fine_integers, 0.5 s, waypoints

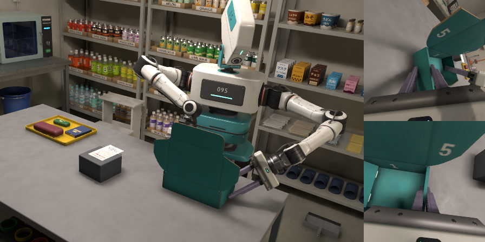R 559 -61 30, 43 -6 -90, -16 -99 0, 9. L 591 159 48, 33 -75 -58, -11 -64 76, 43. Base. Camera 1672 304 718, -89 -28 -37, -34 94 9
55896,-6080,3000,30242,-2376,6852,908,59130,15939,4755,22196,540,4363,4342,0,0,0

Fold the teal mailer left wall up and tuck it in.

55835,-6060,2165,30282,-2321,6701,681,58790,14917,5143,25028,-289,4896,4865,0,8,3
